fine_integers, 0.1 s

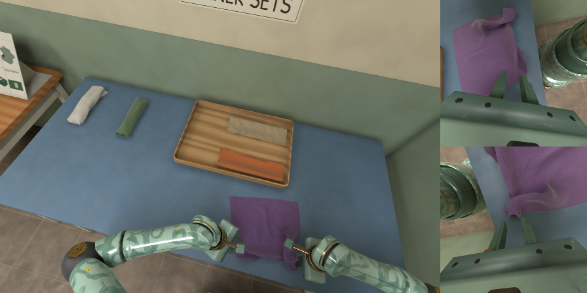R 344 -87 74, 1 0 -100, 100 1 1, 30. L 346 130 74, 10 -55 -83, -90 31 -31, 29. Base. Camera 215 200 874, 53 8 -85, 22 -97 5
34423,-8733,7383,22023,22349,68,3030,34561,12987,7438,15348,-23495,7868,2855,0,0,0

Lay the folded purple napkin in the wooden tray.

35396,-8588,7742,21830,22543,62,3030,35281,13285,7729,17291,-22411,7092,3155,23,-7,-2
